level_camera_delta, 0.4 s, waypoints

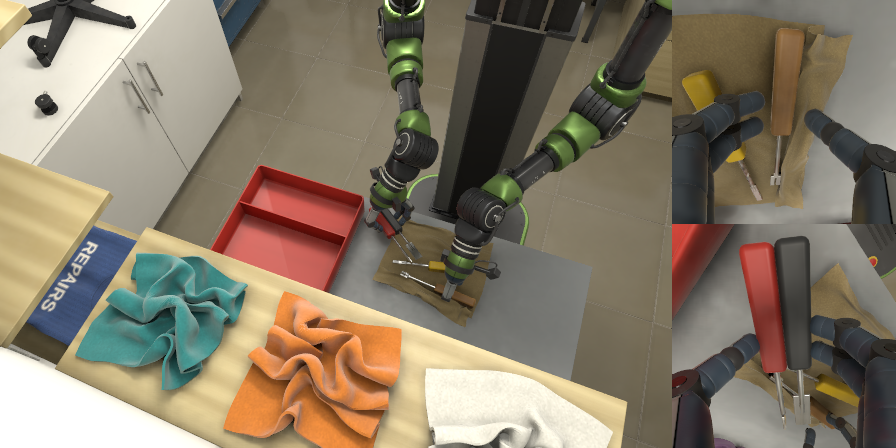R 48 1108 605, 3 99 -11, 89 2 46, 38, tips 0 -28 145, 12 28 146, -12 28 146. L 187 1133 441, -5 99 -10, -46 -11 -88, 32, tips 0 25 145, 12 -24 147, -12 -24 147. Base. Camera 1183, -7 88 48, 100 8 0

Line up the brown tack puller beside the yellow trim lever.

R500500500500500500485t500521494i500481495m500481494 L501525501505500497501t500500501i500499500m500500500 B500500500
